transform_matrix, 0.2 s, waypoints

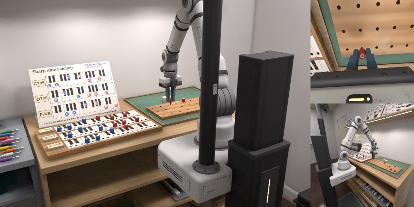R 508 -71 94, 0 0 -100, 1 -100 0, 17. Base. Camera -757 701 586, 83 -45 -33, -48 -88 -2
matrix: 1.000 0.005 -0.005 0.508 0.005 -1.000 -0.002 -0.071 -0.005 0.002 -1.000 0.094; gripper: 0.017
base: 0.000 0.000 0.000

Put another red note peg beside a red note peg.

matrix: 1.000 0.013 -0.010 0.485 0.013 -1.000 0.005 -0.026 -0.010 -0.005 -1.000 0.095; gripper: 0.000
base: 0.000 0.000 -0.001
